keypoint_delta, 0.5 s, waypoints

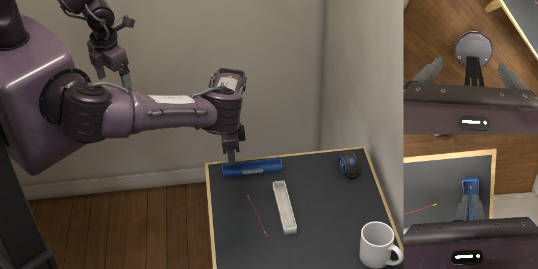R -36 1271 1326, 0 100 0, -5 0 100, 7. L -328 962 1324, 0 100 0, 68 0 -74, 110. Camera 2134, -6 66 75, 100 10 0

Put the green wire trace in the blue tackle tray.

R474438466502500462498500538 L499500500501500500501499500
